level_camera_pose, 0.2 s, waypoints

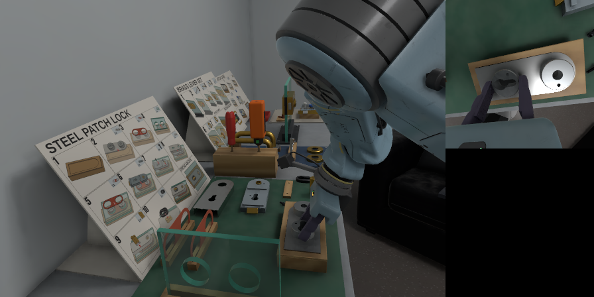R 136 354 532, -45 88 12, 27 1 96, 44. Base. Camera 403, -3 34 94, 100 8 0
R534588383455588512527501596044 B500500500

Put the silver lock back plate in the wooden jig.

R534588383455588512527500596054
